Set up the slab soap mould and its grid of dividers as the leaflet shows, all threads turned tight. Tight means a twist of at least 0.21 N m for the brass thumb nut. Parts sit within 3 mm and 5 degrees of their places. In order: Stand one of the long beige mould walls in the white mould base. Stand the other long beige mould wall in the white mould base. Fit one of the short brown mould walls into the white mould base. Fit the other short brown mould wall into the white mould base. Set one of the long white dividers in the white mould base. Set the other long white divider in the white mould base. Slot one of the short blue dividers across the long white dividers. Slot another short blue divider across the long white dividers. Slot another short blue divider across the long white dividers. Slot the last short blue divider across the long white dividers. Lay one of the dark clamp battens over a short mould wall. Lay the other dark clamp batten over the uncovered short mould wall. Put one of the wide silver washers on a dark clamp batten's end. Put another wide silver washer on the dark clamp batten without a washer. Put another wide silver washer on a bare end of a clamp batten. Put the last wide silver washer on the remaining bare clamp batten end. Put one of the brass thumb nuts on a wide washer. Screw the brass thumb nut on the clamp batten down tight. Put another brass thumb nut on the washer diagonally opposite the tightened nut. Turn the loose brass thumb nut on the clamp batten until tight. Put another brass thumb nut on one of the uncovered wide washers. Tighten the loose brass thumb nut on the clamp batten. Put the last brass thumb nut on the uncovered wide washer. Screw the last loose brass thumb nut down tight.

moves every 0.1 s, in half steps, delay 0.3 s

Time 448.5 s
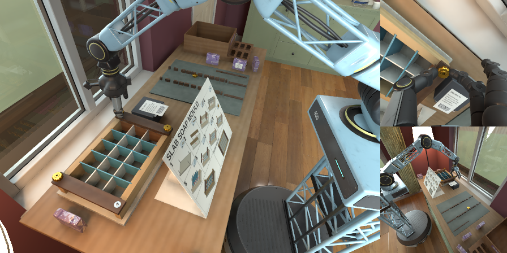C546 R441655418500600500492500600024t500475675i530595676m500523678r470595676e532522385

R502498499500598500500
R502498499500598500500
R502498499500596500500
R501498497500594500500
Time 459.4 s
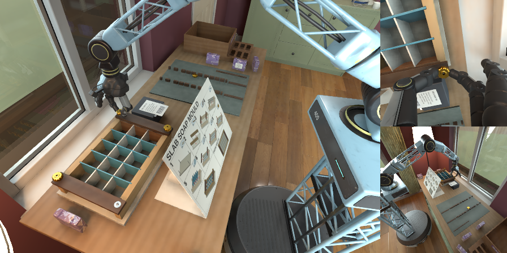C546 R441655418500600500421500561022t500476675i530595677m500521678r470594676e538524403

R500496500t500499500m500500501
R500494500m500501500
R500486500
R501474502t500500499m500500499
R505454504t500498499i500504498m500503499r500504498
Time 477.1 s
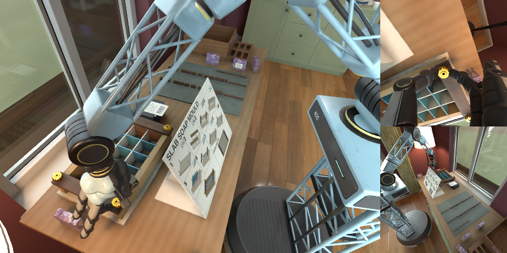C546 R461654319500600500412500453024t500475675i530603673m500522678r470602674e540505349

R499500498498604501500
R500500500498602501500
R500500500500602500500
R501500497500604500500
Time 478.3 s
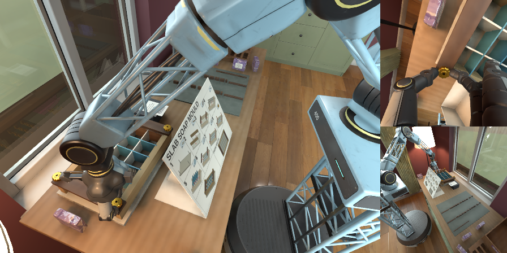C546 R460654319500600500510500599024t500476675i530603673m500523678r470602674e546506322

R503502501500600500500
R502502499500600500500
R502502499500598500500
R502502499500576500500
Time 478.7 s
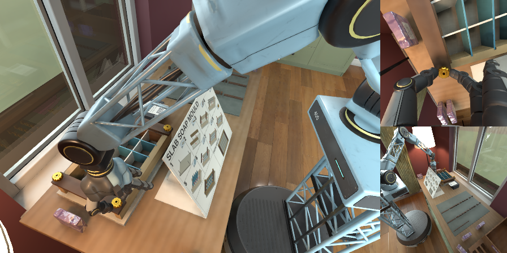C546 R460654319500600500581500559024t500476675i530603673m500523678r470602674e549510309

R502502499500538500500
R502502499500510500500
hold
hold
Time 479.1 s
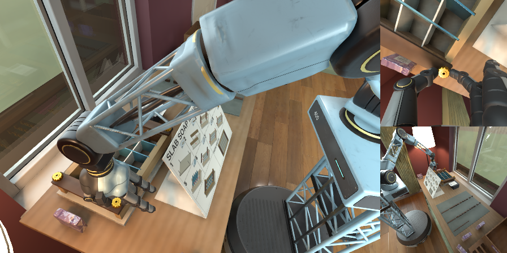C546 R460654319500600500600500501024t500476675i530603673m500523678r470602674e550513302

R500500500500500500500
hold
hold
hold
R502502499500494500500t500507498i500503498m500489497r500504498
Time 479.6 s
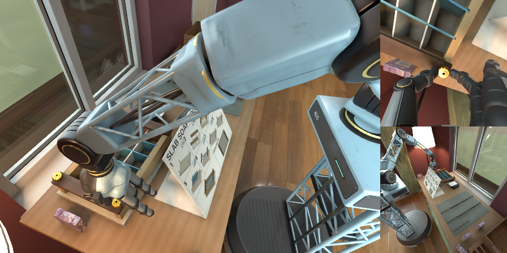C546 R460654319500600500600500499024t500476675i530603673m500523678r470602674e550513302

R502502499500482500500t500501500i500501500m500498500r500501500
R502502499500450500500t500499500m500501500
R502502499500420500500
R503502501500402500500t500499500i500500501m500501500
R501500502500400500500i500498501m500501500
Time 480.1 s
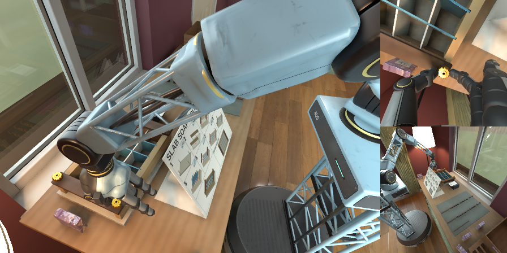C546 R460654319500600500600500507025t500475676i530603673m500524678r470603674e550512304

R501500502500400500500t500496500i500504498m500504500r500506497
R500500500500398500500
R500498500500398500500i500504498m500502500
R498498501500398500500i500509494m500501500r500510493
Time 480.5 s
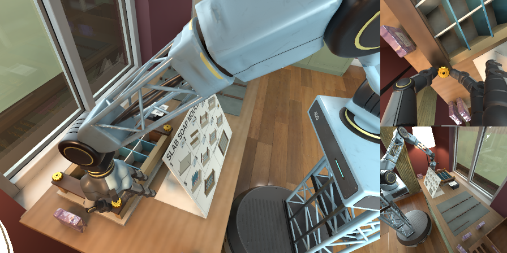C546 R460654319500600500572500569029t500473676i530602674m500525678r470600675e548509313

R500500500500398500500i500510493r500514490
R500500500500398500500i500507495r500513490
R501498502500398500500i500510492r500511491
R501498502499396498500i500509492r500507494
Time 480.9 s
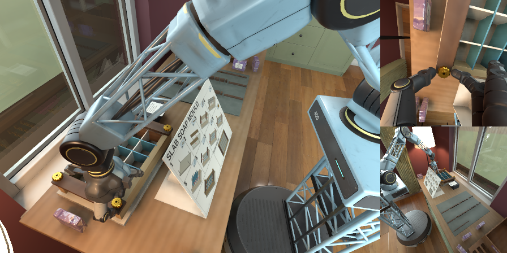C546 R460654319500600501506499600035t500470676i530610669m500528678r470609669e546506323

R501500502499394498500i500508493r500505496
R500500500500394500500
R500500500500392500500r500501499
R500500500500394500500i500504496
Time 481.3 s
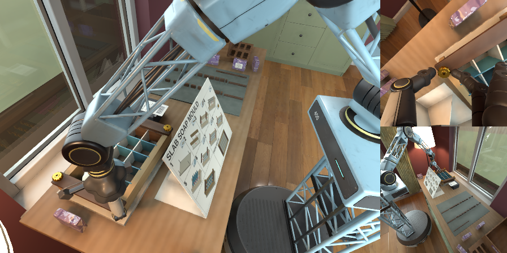C546 R461654319500600500436500576035t500470676i530620661m500528678r470622659e543505333

R501500502500396500500
R501500502500398500500i500504496
R500500500500398500500
R500500500502398499500
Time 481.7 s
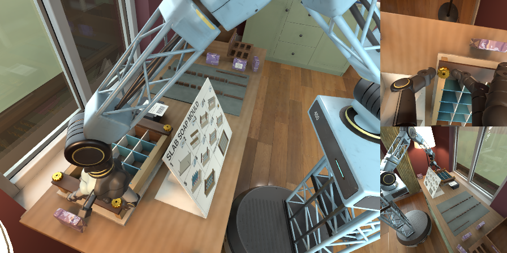C546 R460654319500600500402500518035t500470676i530622660m500528678r470624658e542505341

R500500500502398499500
R500498500499398498500
R499500503499398498500
R499500503500398500500e489518556
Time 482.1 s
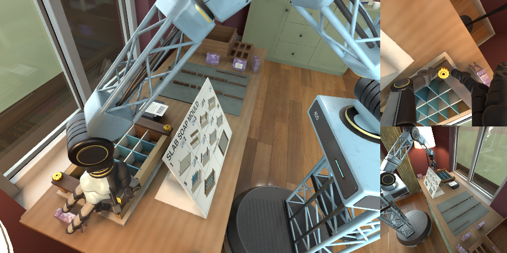C546 R461654319500600501421500438035t500470676i530622660m500528678r470624657e539506353

R500500500500400500500
R500500500500402500500
R500500500500402500500
R500502500500402500500
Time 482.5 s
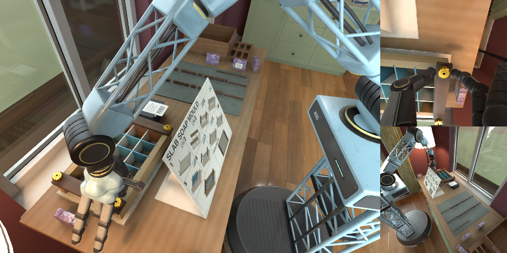C546 R460654319500600500484500401035t500470676i530622660m500528678r470624657e537510364

R500500500500402500500
R500500500500404500500
R500500500500406500500
R500500500500406500500
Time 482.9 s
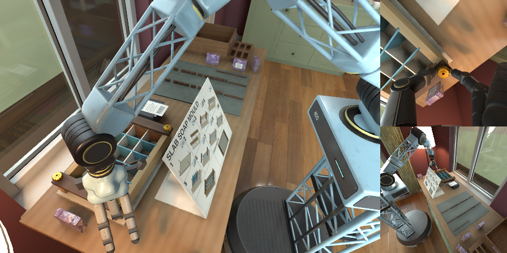C546 R460654319500600500553500415035t500470676i530622660m500528678r470624657e535514373

R501502502502406499500e492530542
R501500502500408500500e488550561
R502502499500408500500e485578585
R500502500500414500500e485586582
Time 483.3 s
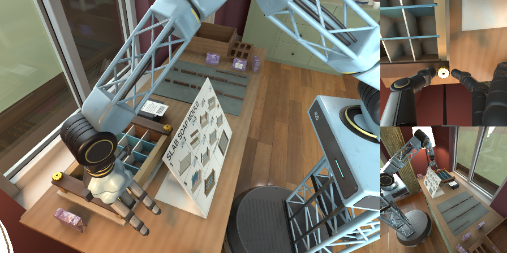C546 R460654319500600500595500469035t500470676i530622660m500528678r470624657e533520381

R498500501500444500500
R500500500500478500500
hold
hold
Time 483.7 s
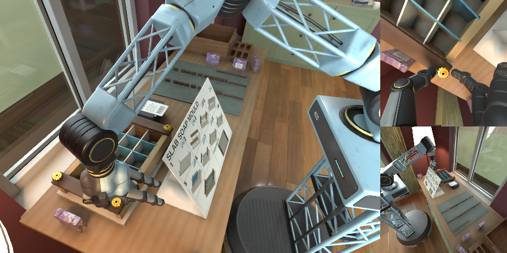C546 R460654319500600500595500532035t500470676i530622660m500528678r470624657e530534395

hold
hold
R500498500500504500500t500503500i500503497m500496500
R500498500500512500500t500505500m500494500e501500502
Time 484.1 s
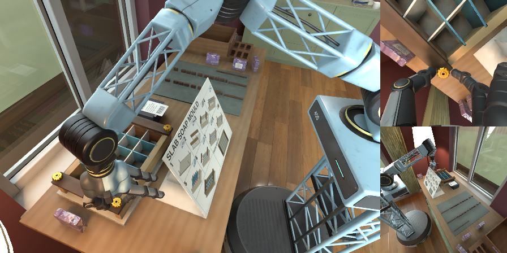C546 R461654319500600500593500536035t500470676i530622660m500528678r470624657e530534395

R500500500500542500500t500505500
R502502499500572500500t500505500m500494500e506456462
R501500497500588500500t500501500m500499500e513420423
R501498497500592500500t500504498i500503497m500493497r500498502e516416409
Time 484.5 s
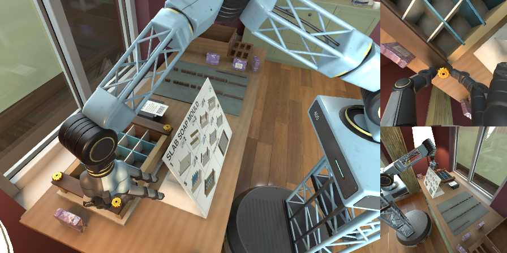C546 R461654319500600500597500523028t500473676i530621660m500524678r470624657e530533395

R500496500500594500500t500509497i500499501m500486495r500493506
R499498503500594500500t500513495i500495504m500482493r500493506
R499498503500594500500i500493506r500492506
R501496502500596500500i500492506r500492506
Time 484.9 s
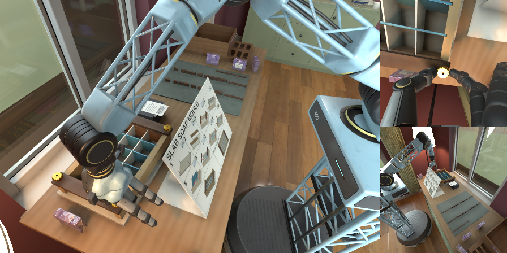C546 R461654318500600500591500458025t500473676i530620661m500522678r470622659e533519379

R501496502500598500500t500512496i500493505r500492506
R502496503500598500500r500492505
R503496501500598500500i500499501r500492505
R503496501500598500500m500482493r500492505
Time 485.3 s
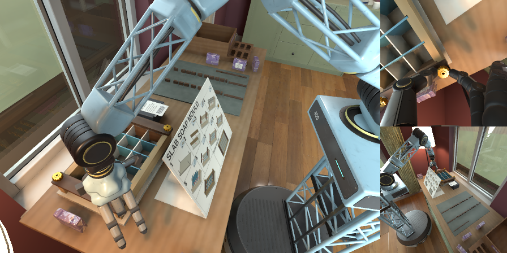C546 R460654319500600500542500409024t500475676i530610669m500522678r470612667e535513371

R503496501500600500500r500492505
R503498501500602500500
R504498499500602500500
R504496499500602500500
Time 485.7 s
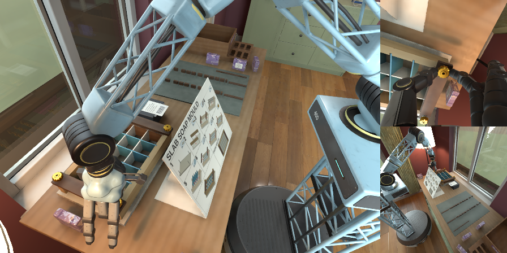C546 R460655319500600500472500404024t500475676i530608670m500522678r470603673e537509362

R503496498502602499500
R503498498500602500500
R503498498500602500500e510492457
R503496498499602498500
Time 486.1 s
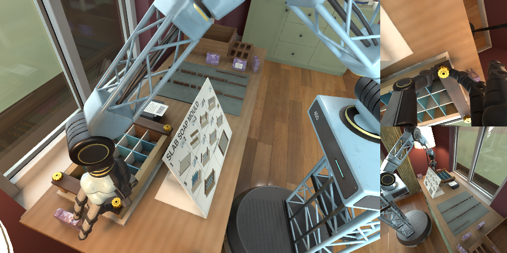C546 R460655319500600500414500449024t500475676i530608670m500522678r470600675e539506351

R501498497499604498500
R502498496500606500500
R502496496500606500500
R501498497500604500500
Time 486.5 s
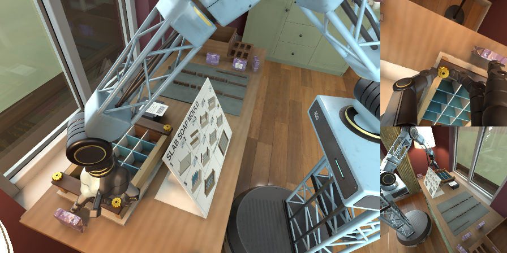C546 R460655319500600500402500522024t500475676i530608670m500522678r470600675e541505342

R501498497500604500500
R501498497500602500500
R501498497500602500500
R501498497500602500500
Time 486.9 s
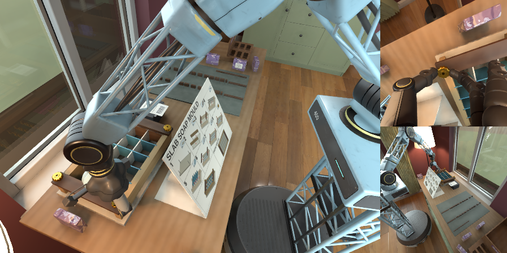C546 R461655319500600500445500584024t500475676i530608670m500522678r470600675e543505331

R499498498500602500500
R499498498500602500500
R499498498500604500500
R499498498500602500500
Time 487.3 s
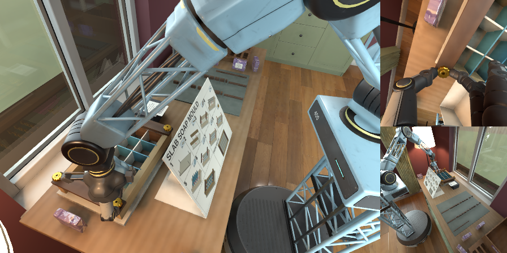C546 R461655319500600500517500599024t500475676i530608670m500522678r470600675e546507321

R500498500500600500500
R498498501500598500500
R498498501500598500500
R501498502500596500500
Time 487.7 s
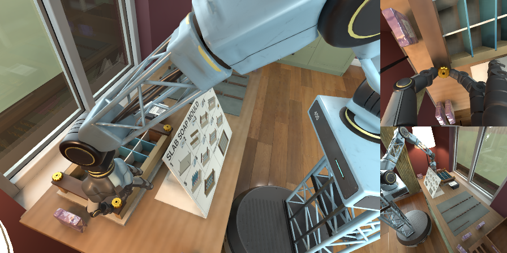C546 R461655319500600500573500568024t500475676i530608670m500523678r470600675e548509313

R501498502500566500500
R501498502502528499500
hold
Rt500508497i500499500m500486495r500499500
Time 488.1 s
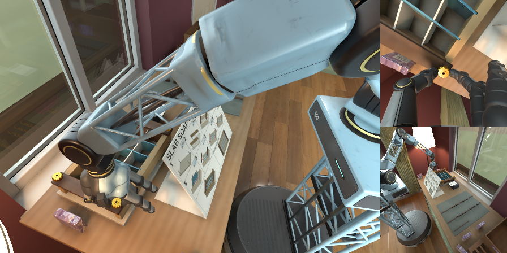C546 R460655319500600500600500502024t500475676i530608670m500523678r470600675e550513302

Rt500505499m500491498
R501498502500496500500t500502499m500496499
R501498502500490500500t500501500i500501500m500500499r500501500
R501498502500460500500t500500499i500501500m500500499
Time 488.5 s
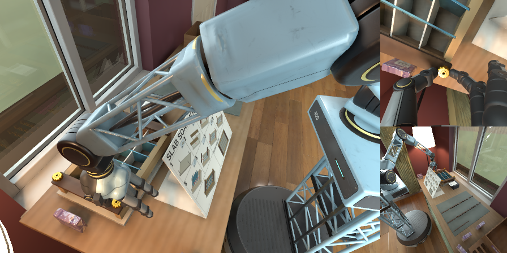C546 R460655319501600500600499500025t500475676i530607671m500523678r470598675e550514302

R501500502500426500500t500499500m500500499
R501500502500406500500m500501500
R500500500500402500500t500498500m500502500
R501498497500400500500t500496499m500504500
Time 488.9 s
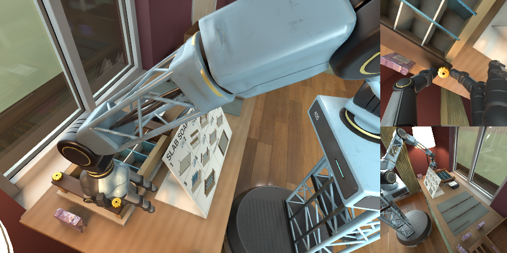C546 R460654319501600500598499519027t500474676i530609670m500524678r470600675e550513303

R500498500500400500500i500501499r500502499
R501498502500398500500t500498500i500507495r500513492
R500500500500398500500i500507495r500518488
R500500500499398498500i500514489r500517488
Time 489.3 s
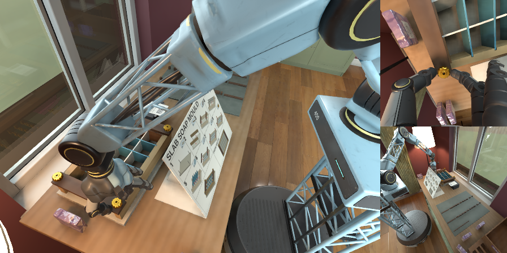C546 R460654319500600501554499584034t500470675i530608670m500527678r470600675e547508314

R500500500499398498500i500509492r500511491
R501498502500398500500i500509493r500508493
R502498499500396500500i500509492r500506495
R500498500500394500500i500507494e488496561
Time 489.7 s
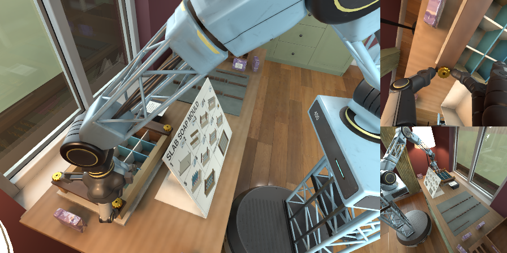C546 R460654319500600501491499600035t500469676i530616664m500528678r470617663e545506322

R498500501499394498500i500505496
R499500503499394498500i500504496
R502500499500394500500i500502498
R502500499500396500500
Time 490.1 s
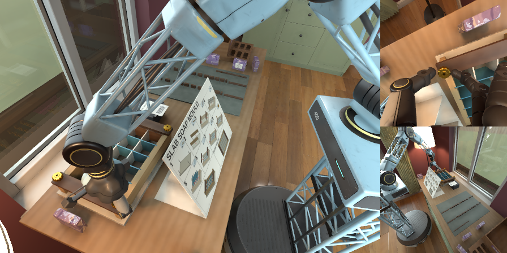C546 R460654319500600501418500558035t500469676i530623659m500528678r470625657e543505336

R501500502500396500500
R499500503499398498500
R500500500499398498500
R500500500500398500500
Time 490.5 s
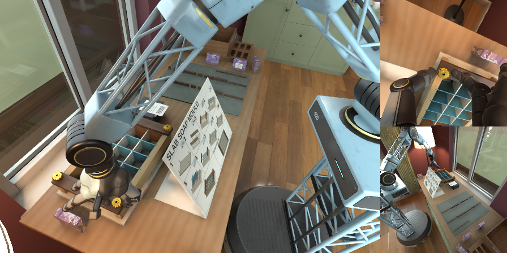C546 R460654319500600501401500484035t500469676i530625657m500528678r470625657e540505346

R500500500500398500500
R500500500500398500500
R500500500500398500500
R501500502500400500500
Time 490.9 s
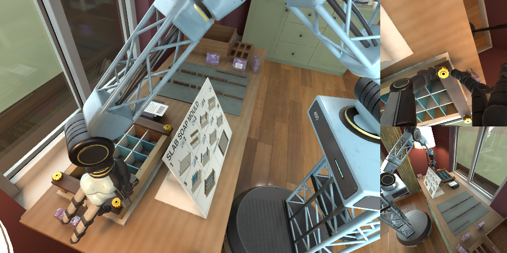C546 R461654319500600500438500421035t500469676i530625657m500528678r470625657e538508356

R501498502500400500500
R501500502502402499500
R500502500502402499500
R499500498500402500500
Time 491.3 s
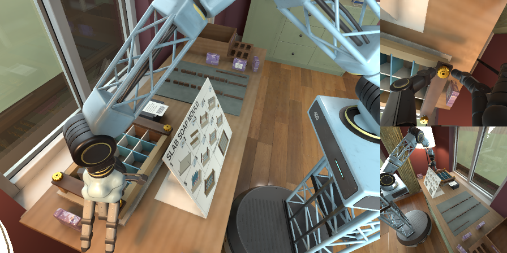C546 R461654319500600500508500400035t500470676i530625657m500528678r470625657e536511366

R500500500500404500500e491526547
R501500502500406500500
R500500500500406500500
R500500500500406500500
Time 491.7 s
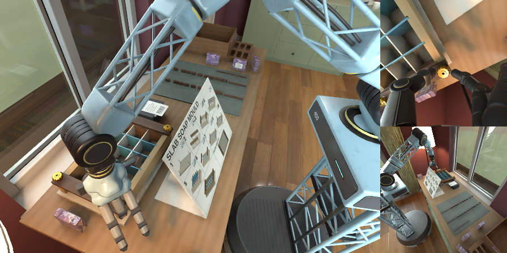C546 R461654319500600501571500430035t500470676i530625657m500528678r470625657e534516375

R500500500500408500500e489544556
R502502499500410500500e484574581
R499502503500412500500e483592586
R499502503500436500500
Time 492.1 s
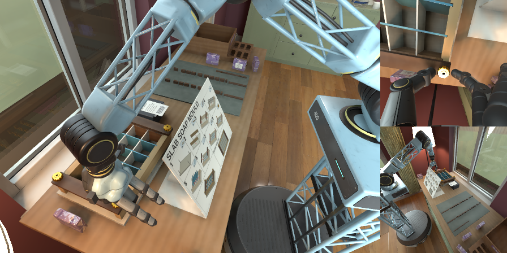C546 R461654319500600500600500491035t500470676i530625657m500528678r470625657e532522384

R500500500500472500500
R501498497500494500500
hold
hold
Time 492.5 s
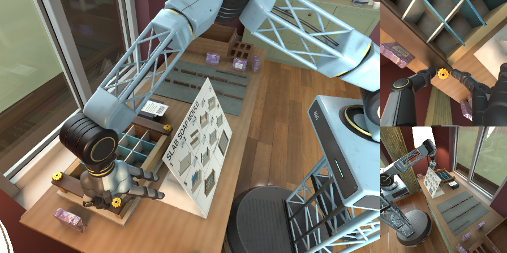C546 R460654319500600500593500536035t500470676i530625657m500528678r470625657e530534396

R500500500500504500500e499504503
R501500497500512500500t500504500m500497500e500502500
R500500500500540500500m500496500
R502500499500570500500t500504500m500496500e506456462
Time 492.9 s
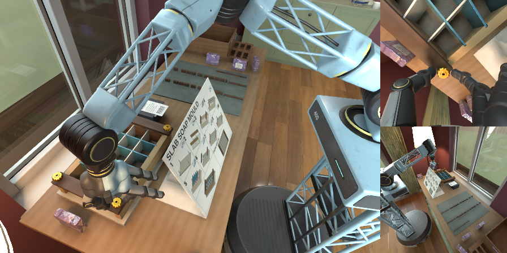C546 R460654319500600500594500535035t500470676i530625657m500528678r470625657e530534396

R502500499500586500500t500504500m500496500e512424429
R501498497500592500500t500499500m500496500e514416411
R500496500500594500500m500496500
R499496503500594500500t500503499i500499501m500497499
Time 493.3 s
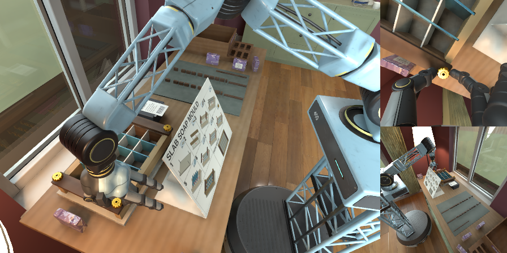C546 R461655319500600500600500493028t500473676i530625657m500524678r470625657e531526388

R499500503500594500500t500508498i500494505m500491497r500496503
R499500498498594501500t500512497i500493506m500484494r500493506
R499498498500596500500t500511497i500492506m500483494r500493506
R500498500500598500500t500511497i500492506m500483494r500492506
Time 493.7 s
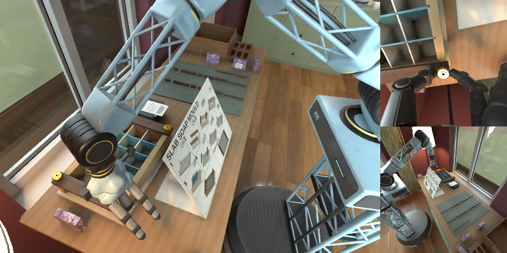C546 R461655319500600500572500431026t500474675i530623658m500523678r470623658e534517376

R500498500500598500500i500492506r500492506
R500498500500598500500i500492505r500492506
R500498500500600500500i500492505r500492505
R500498500500602500500i500492505r500492505
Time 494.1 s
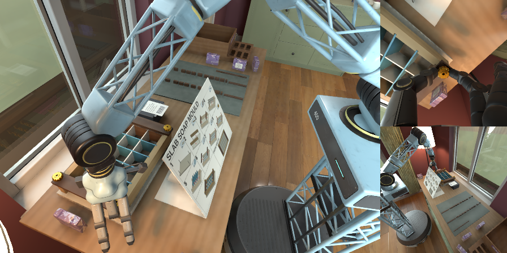C546 R461655319500600500510500400024t500475676i530613666m500522678r470614666e536512367

R500498500500602500500i500492505r500494504
R500498500500602500500i500492505r500493504
R500498500501602502500i500493503r500496502
R502500499500604500500
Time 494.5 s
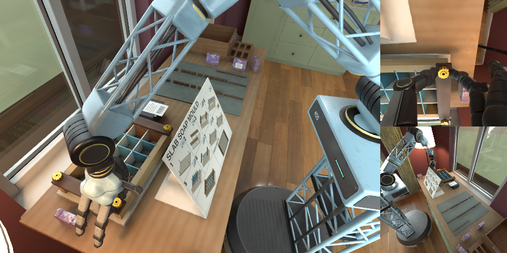C546 R461655319501600500448500415024t500475676i530605671m500522678r470606671e537509360

R500498500500604500500i500497501r500498501
R500498500500602500500i500498501r500497501
R502498499501602502500
R502500499501604502500
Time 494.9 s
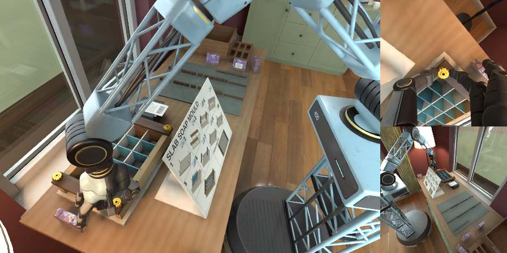C546 R460655319501600500401501483024t500475676i530596675m500522678r470601674e540506347

R503500501498606501500r500497501
R502498499498608501500
R502498499500608500500e510502454
R502500499500606500500
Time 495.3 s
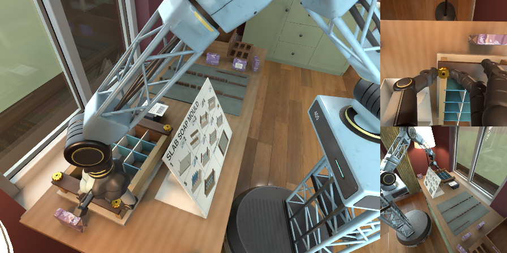C546 R460655319500600500417500556024t500475676i530595676m500522678r470597675e542505336

R502500499500604500500
R502500499500602500500
R502500499500602500500
R502500499500602500500
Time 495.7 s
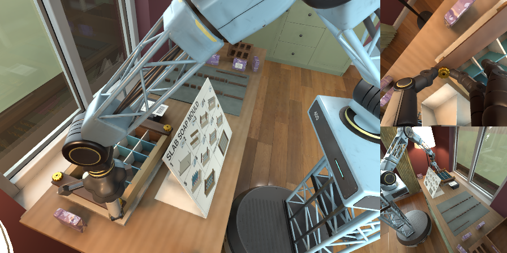C546 R460655319500600500480500598024t500476676i530595676m500523678r470595676e544506327

R502500499500604500500
R502500499500602500500
R502500499500600500500
R502500499500598500500
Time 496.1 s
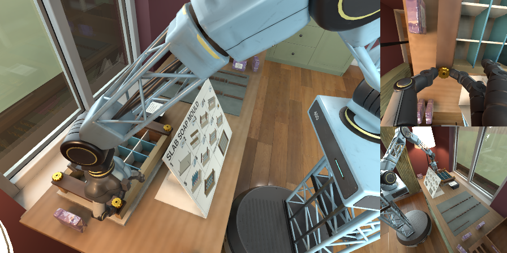C546 R460655319500600500552500585024t500476676i530595676m500523678r470595676e547508316

R502500499500598500500
R502500499500596500500
R502500499500566500500
R502500499500528500500
